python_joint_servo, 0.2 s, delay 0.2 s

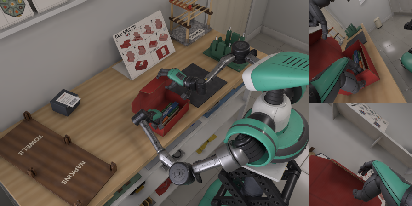R joints 93 30 -94 115 5 -88 94, 573 -14 244, 69 -3 -72, 72 -4 69, 51, tips 15 14 124, 24 80 125, 6 80 125, -10 40 66, -21 39 59. L joints 51 35 -39 82 91 -81 -62, 519 119 61, 0 -14 -99, -1 99 -14, 8, tips 14 -33 124, 24 -56 125, 6 -57 126, -10 -43 56, -22 -42 51. Torso joints 270. Base. Camera -58 1030 1330, 38 -59 -71, -84 -55 0
right.servo_j([1.621, 0.524, -1.638, 2.007, 0.081, -1.531, 1.634])
right.gripper.move(0.051)
right.move_thumb(0.015, 0.014, 0.124)
right.move_index(0.024, 0.080, 0.125)
right.move_middle(0.006, 0.080, 0.125)
right.move_ring(-0.010, 0.040, 0.066)
right.move_little(-0.021, 0.039, 0.059)
left.servo_j([0.882, 0.606, -0.679, 1.428, 1.582, -1.410, -1.088])
left.gripper.move(0.008)
left.move_thumb(0.014, -0.033, 0.124)
left.move_index(0.024, -0.056, 0.125)
left.move_middle(0.006, -0.057, 0.126)
left.move_ring(-0.010, -0.043, 0.056)
left.move_little(-0.022, -0.042, 0.051)
torso.move(0.270)
base.move(0.000, 0.000, 0.000)

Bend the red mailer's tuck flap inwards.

right.servo_j([1.631, 0.825, -1.465, 2.256, 0.346, -1.406, 1.687])
right.gripper.move(0.039)
right.move_thumb(0.015, 0.019, 0.124)
right.move_index(0.024, 0.073, 0.125)
right.move_middle(0.006, 0.078, 0.125)
right.move_little(-0.022, 0.039, 0.059)
left.servo_j([0.871, 0.628, -0.636, 1.454, 1.623, -1.399, -0.968])
left.gripper.move(0.030)
left.move_thumb(0.015, -0.025, 0.124)
left.move_index(0.024, -0.069, 0.125)
left.move_middle(0.007, -0.069, 0.125)
left.move_ring(-0.010, -0.042, 0.060)
left.move_little(-0.022, -0.041, 0.054)
